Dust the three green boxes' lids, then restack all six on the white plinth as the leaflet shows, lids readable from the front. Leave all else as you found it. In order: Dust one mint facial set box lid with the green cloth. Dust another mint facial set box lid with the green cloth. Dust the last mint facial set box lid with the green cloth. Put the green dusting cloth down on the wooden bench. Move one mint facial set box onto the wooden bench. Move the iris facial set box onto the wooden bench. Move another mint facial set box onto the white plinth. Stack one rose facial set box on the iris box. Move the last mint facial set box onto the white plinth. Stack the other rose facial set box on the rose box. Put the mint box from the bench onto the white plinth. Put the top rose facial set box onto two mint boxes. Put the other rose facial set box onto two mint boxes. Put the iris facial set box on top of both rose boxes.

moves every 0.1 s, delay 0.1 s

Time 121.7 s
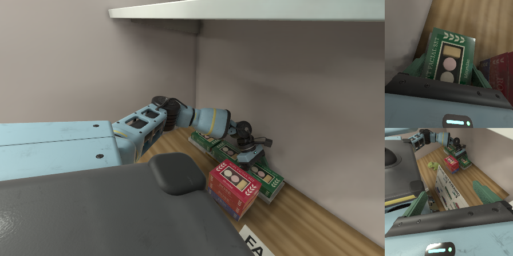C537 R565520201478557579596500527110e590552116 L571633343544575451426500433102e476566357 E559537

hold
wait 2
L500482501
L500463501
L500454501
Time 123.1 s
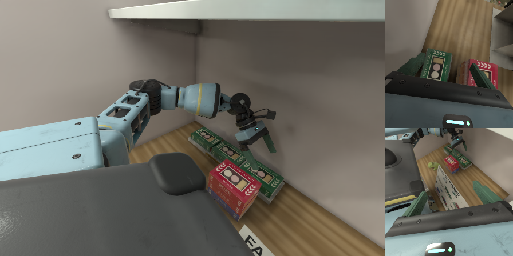C537 R565520201478557579596500527110e590552116 L562601338548571448426500433109e460553360 E559537

L454498476492500494500
L461498479494500495500
L470499484495500496500
L481499490
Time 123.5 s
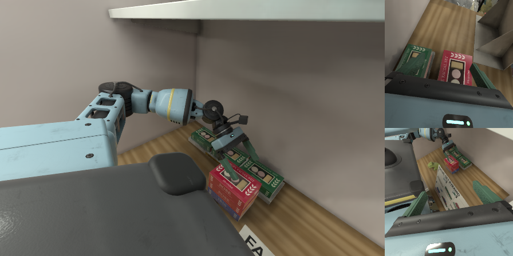C537 R565520201478557579596500527110e590552116 L543600327554561442426500432109e438554357 E559537

L491500496498500499500
L497500498
hold
hold
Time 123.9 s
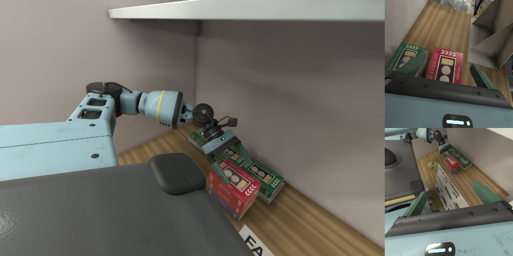C537 R565520201478557579596500527110e590552116 L538600324555558440427500432109e432553355 E559537

hold
L500512500
L500523500
L499526499499500499500
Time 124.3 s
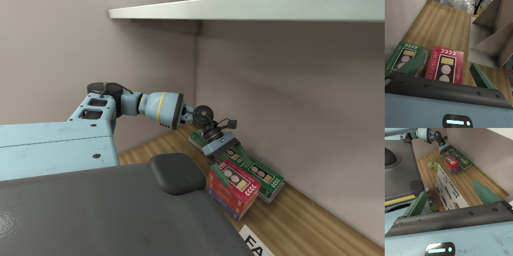C537 R565520201478557579596500527110e590552116 L537603324555558440426500432109e433553355 E559537

L500523500
L500521500
L500519500
L500512500
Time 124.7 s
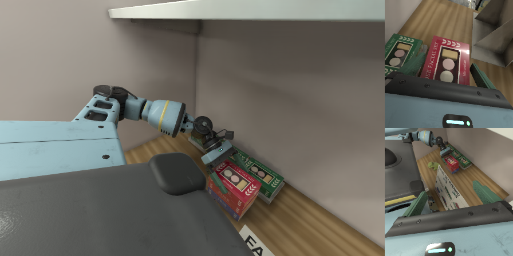C537 R565520201478557579596500527110e590552116 L537613324556557439426500432109e434556355 E559537

hold
hold
L499500500501500500474
hold
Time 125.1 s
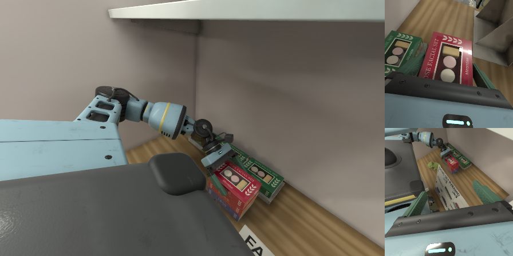C537 R565520201478557579596500527110e590552116 L537615324556557440426500432109e435557356 E559537

L500500500
hold
hold
hold
L504488505
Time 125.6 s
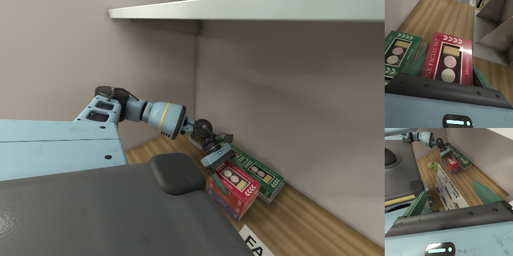C537 R565520201478557579596500527110e590552116 L537615324556557440426500432095e435557356 E559537

L509478513e504494502
L517482526500501500500e515495505
L524494535
L528500541
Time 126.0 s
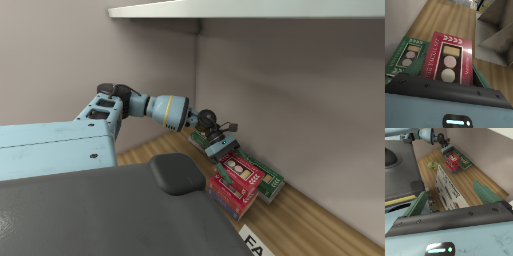C537 R564519201478557579596500527110e590551116 L542609332555557439426500433095e438555357 E559537

L529502542500500500500
L528502542500500500500
L527502539
L520505529500500500500
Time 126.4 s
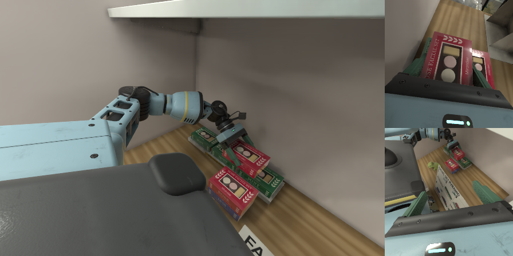C537 R564519201478557579596500527110e590551116 L554609350554557439425500433095e452558359 E559537

L512507516
L504505506
L501501502
hold
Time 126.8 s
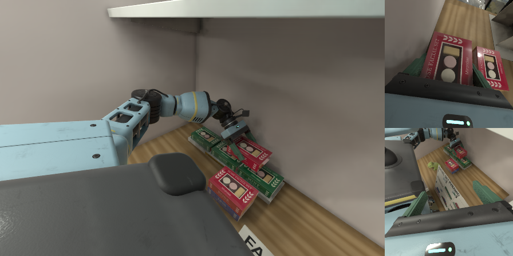C537 R564519201478557579596500527110e590551116 L558612357554557438425499434095e461561359 E559537

hold
L499514500
L499526500
L499526499e505508498
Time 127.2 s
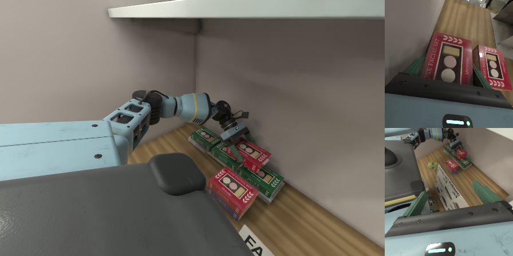C537 R564519201478557579596500527110e590551116 L558616357554557439425500434095e462562359 E559537

L500517500e505504499
L500508500
hold
hold
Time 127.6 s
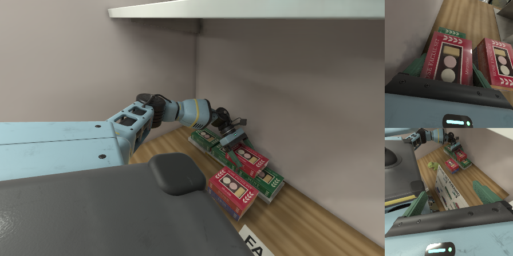C537 R564519201478557579596500527110e590552116 L558622357555557439425500433095e464564359 E559537

hold
L499502500500500500514
hold
hold
hold
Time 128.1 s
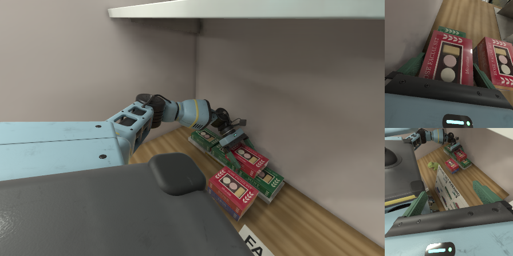C537 R564519201478557579596500527110e590552116 L558622357555557439425501433109e463564358 E559537

hold
hold
L500482499
L498467497
L492468488
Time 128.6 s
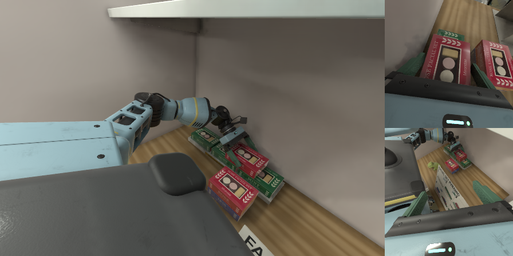C537 R564519201478557579596500527110e590552116 L558617357555557439425500433109e462563358 E559537

L484480476
L477490466
L473496459499500500500
L471500456
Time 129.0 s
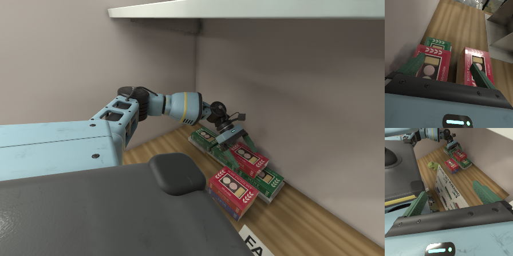C537 R564519201478557579596500527110e590552116 L550610345555557439426500433109e451558359 E559537

L471500457
L476500463500500501500
L481500471
L488500482499500500500
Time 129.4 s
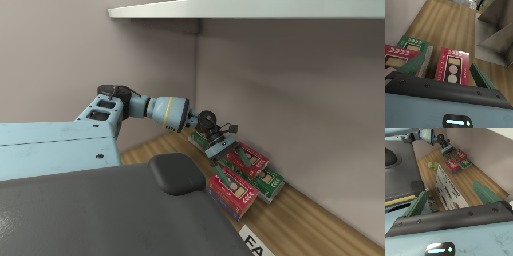C537 R564519201478557579596500527110e590552116 L540610328555558439426500433109e438556356 E559537

L494500492
hold
hold
hold
L500513498
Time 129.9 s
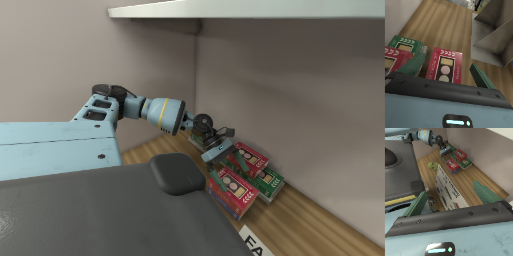C537 R564519201478557579596500527110e590552116 L537610324555557439426500433109e434555355 E559537

L500524497501499500500
L500527498e508504502
L500523500
L500521500500500500500
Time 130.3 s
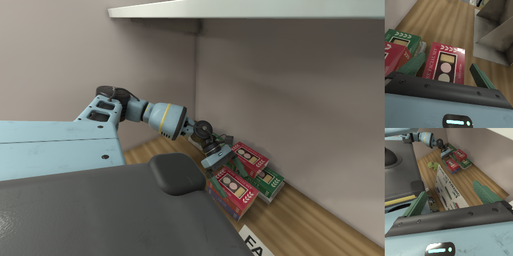C537 R564519201478557579596500527110e590551116 L537618323555558440426500432109e436557356 E559537

L499520500
L500512501
L500504500
hold
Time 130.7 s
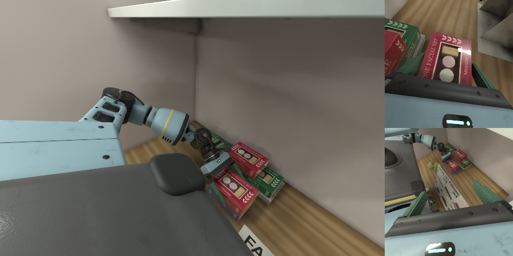C537 R564519201478557579596500527110e590551116 L537625323555557440426500432109e438559356 E559537

L500500500500500500474
L500500500
hold
hold
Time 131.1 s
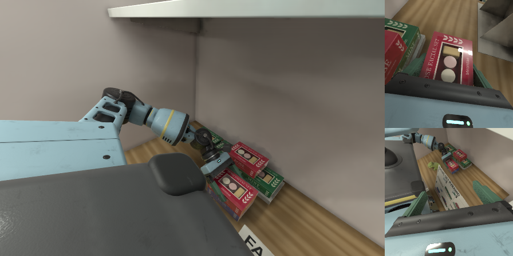C537 R564519201478557579596500527110e590551116 L537625324555557440426500432096e438559356 E559537

hold
hold
L500481500
L500463500
L500458504
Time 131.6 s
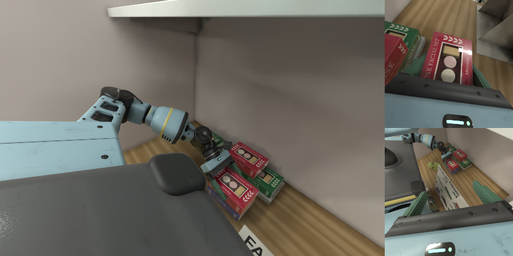C537 R564519201478557579596500527110e590551116 L537620323555557440426500432095e437558356 E559537

L499464510
L499475525
L498486540500501500500
L497494550
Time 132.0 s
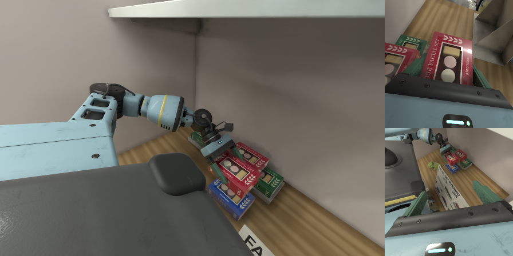C537 R564519201478557579596500527110e590551116 L536607331555558440426500432095e433554355 E559537

L497498552
L497500553
L498500554e518501505
L497500554500500500500e521501505
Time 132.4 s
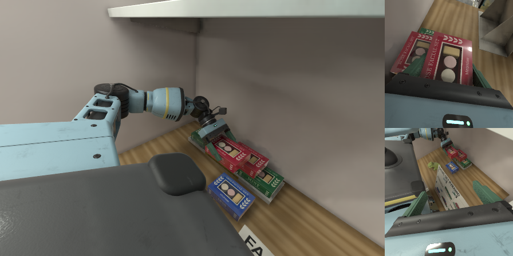C537 R564519201478557579596500527110e590551116 L534606354555558439426500433095e436555356 E559537

L497499554e526503506
L497501552
L498501549
L499503537
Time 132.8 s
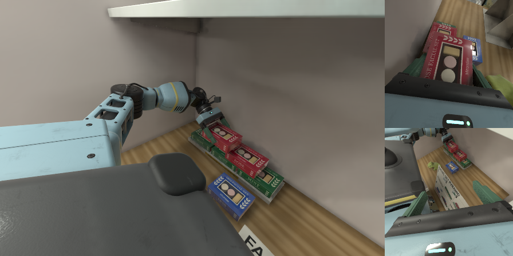C537 R564519201478557579596500527110e590551116 L532606377555557439426500433095e447556358 E559537

L499507524
L500506511
hold
L500500500
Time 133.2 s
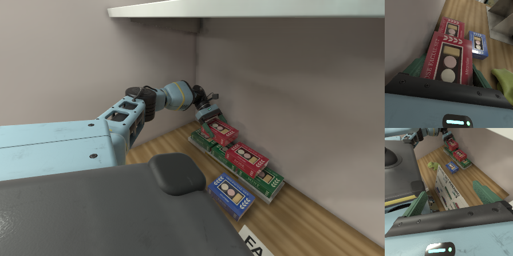C537 R564519201478557579596500527110e590551116 L532608386555558439426500433095e457559359 E559537

L500500500500501500500
hold
hold
L500511500
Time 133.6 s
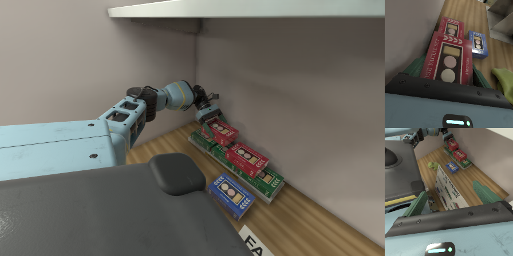C537 R564519201478557579596500527110e590551116 L532608386554558439425500434095e458559359 E559537

L499522500
L499527500500499500500
L500525501
L500520500
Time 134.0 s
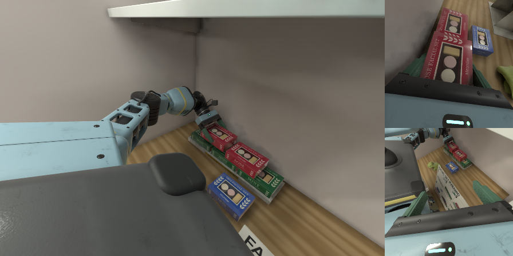C537 R564519201478557579596500527110e590551116 L532617386554558439426500433095e460562359 E559537

L500513500
L500506500
hold
hold
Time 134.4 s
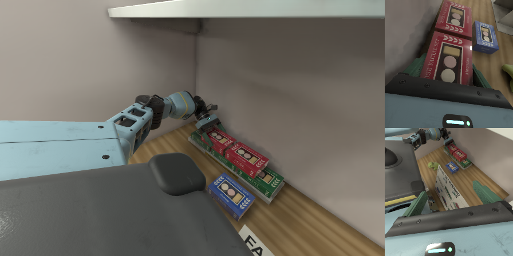C537 R564519201478557579596500527110e590551116 L532622386555558439426500433095e463566358 E559537

L500502499500500500514
hold
L500501500
hold
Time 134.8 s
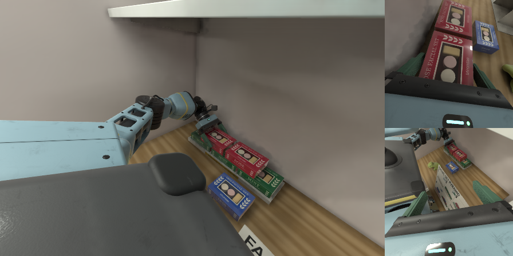C537 R564519201478557579596500527110e590551116 L532622386554558439426500433109e463566358 E559537

hold
hold
L499483499
L499467497
L495466488
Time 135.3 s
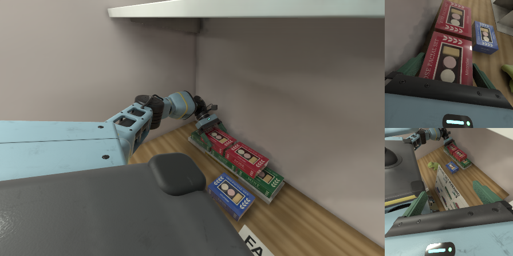C537 R564519201478557579596500527110e590551116 L532620386554558439426499433109e461564358 E559537

L492475475e462480500
L487484464
L486490457
L487495453
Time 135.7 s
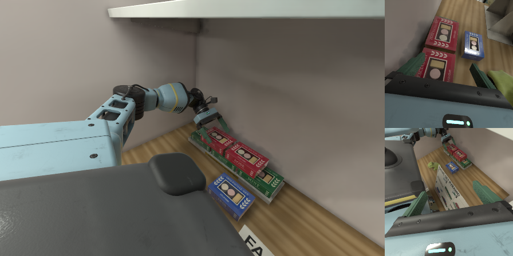C537 R564519201478557579596500527110e590551116 L529608376555558439426500433109e446556358 E559537

L490498452
L495502453
L501507455
L508512456
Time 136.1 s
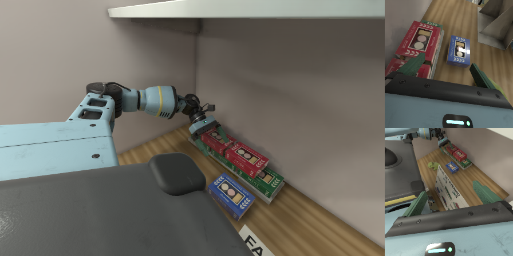C537 R564519201478557579596500527110e590551116 L525607356555558439426500433109e431553354 E559537

L513517456
L516519457
L518521459
L517519465500499500500
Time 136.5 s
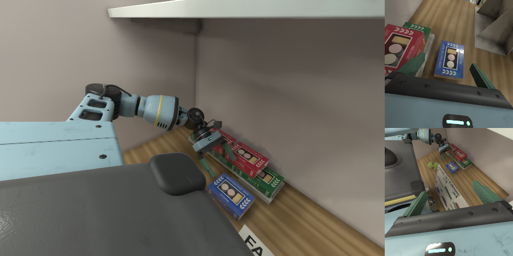C537 R564519201478557579596500527110e590551116 L531614337555558439426500433109e431555354 E559537

L513514473
L508509483
L504505492e506499502
L501502496
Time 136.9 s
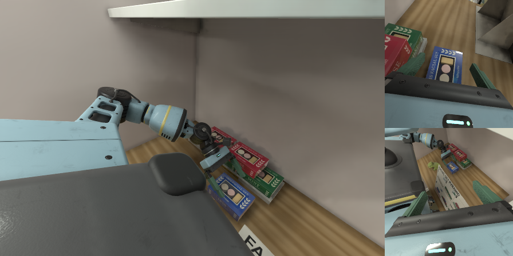C537 R564519201478557579596500527110e590551116 L537620325555558440426500433109e436558356 E559537

hold
L500500500
hold
hold
L500511501
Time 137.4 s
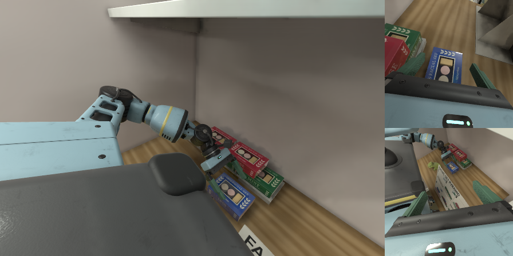C537 R564519201478557579596500527110e590551116 L537621324555557440426500432109e437557356 E559537

L501522502
L501525501
L501522501
L500520500500499500500
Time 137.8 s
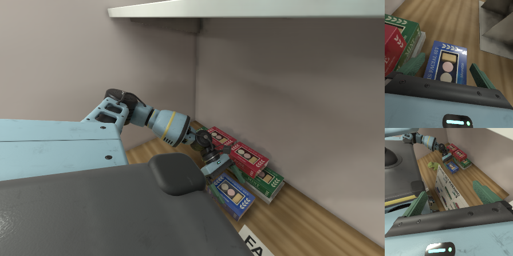C537 R564519201478557579596500527110e590551116 L537629324555558439426500433109e440560356 E559537

L500519500
L500512500
L500504500
hold
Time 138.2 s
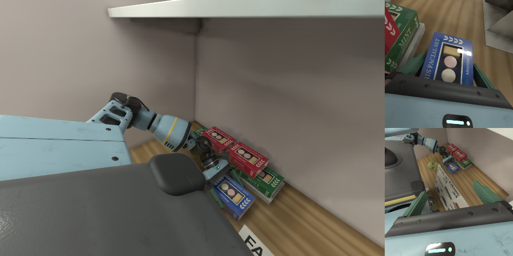C537 R564519201478557579596500527110e590551116 L537636324556557440427500432109e442563357 E559537

L500500500500500500474
hold
hold
hold
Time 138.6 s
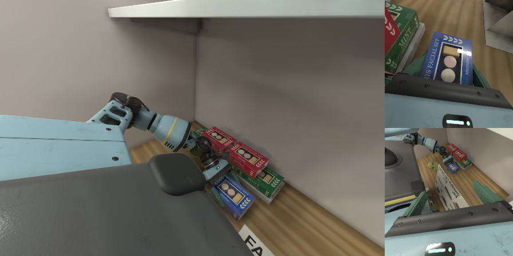C537 R564519201478557579596500527110e590551116 L537636325556558440427500432095e442563357 E559537

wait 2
L499481500
L499462500
L500453501
L500455500
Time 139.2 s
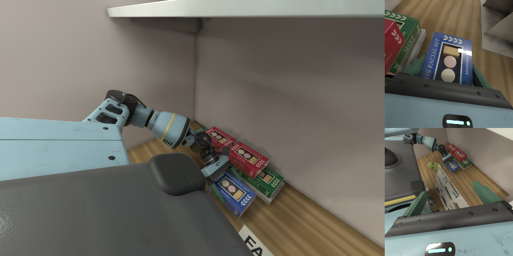C537 R564519201478557579596500527110e590551116 L537628324556558440427500432095e439560356 E559537

L500456502
L501458505
L503469517500501500500
L506480530
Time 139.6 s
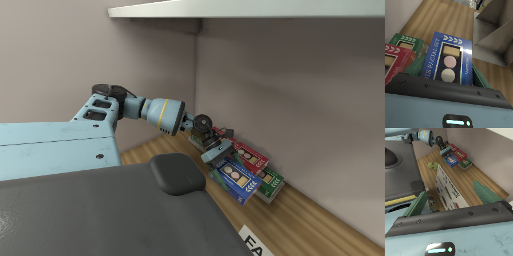C537 R564519201478557579596500527110e590551116 L537609326556557440427500432095e434555355 E559537

L509490543
L510496550e518499505
L510499553500501500500
L510499554
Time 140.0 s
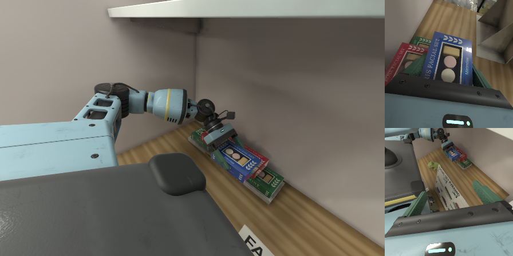C537 R564519201478557579596500527110e590551116 L540604342555557439426499433095e438554357 E559537

L510501554
L510501551500500499500
L507505538
L504508521
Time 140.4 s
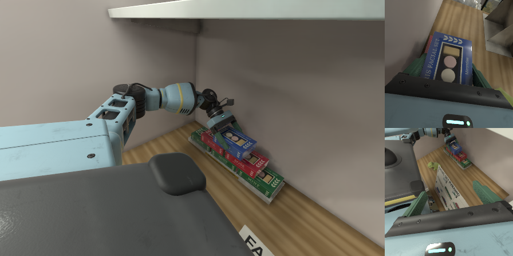C537 R564519201478557579596500527110e590552116 L544604366554557439425500434095e451556359 E559537

L502505509
hold
L500500500
hold
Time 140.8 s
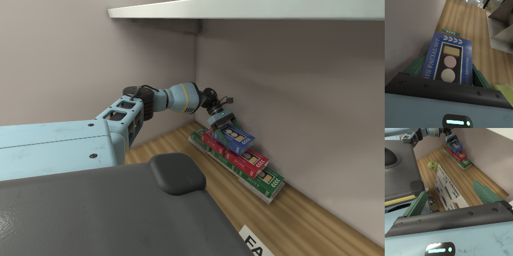C537 R564519201478557579596500527110e590552116 L545606372555557439425500433095e456558359 E559537

L500501500
L500508500
L499515500
L499515500
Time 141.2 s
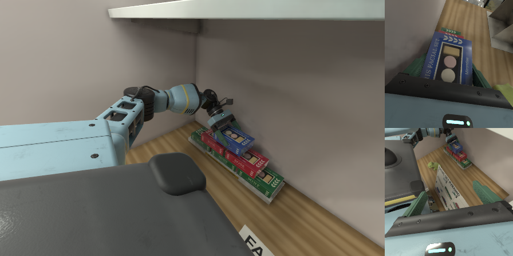C537 R564519201478557579596500527110e590552116 L545608372555557439425500434095e456559359 E559537

L500510500
L500505500
hold
hold
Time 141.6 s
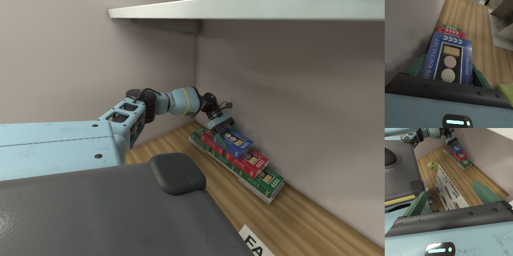C537 R564520201478557579596500527110e590552116 L545611372554557439425500433095e457560359 E559537

hold
L500503500500500500514
hold
hold
hold
